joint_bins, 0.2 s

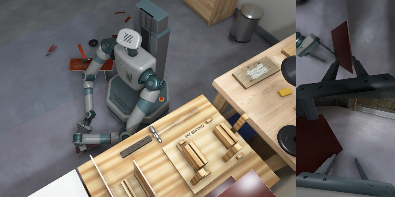R joints 24 23 -69 78 -26 -37 -102, 639 -87 17, 79 22 -58, 27 -96 1, 79. L joints 46 10 -52 69 -134 91 29, 651 52 142, -3 -12 -99, 22 97 -12, 51. Torso joints 166. Base. Camera 769 847 1987, -38 -36 -85, -72 69 3

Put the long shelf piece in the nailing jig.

128 128 128 128 128 128 128 159 130 124 126 132 126 133 134 101 128 128 128 128
